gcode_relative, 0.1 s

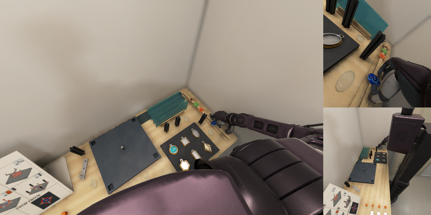R 319 -430 868, 0 0 -100, 98 20 0, 18, tips 14 18 91, 14 61 92, 5 37 62, -9 33 55, -18 33 50. Base. Camera 115 -27 1554, 50 -17 -85, -33 -95 0

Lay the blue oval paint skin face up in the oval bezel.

G91 G1 X0.1 Y1.0 Z-0.8 A0.1 B0.0 C0.4 S18.4
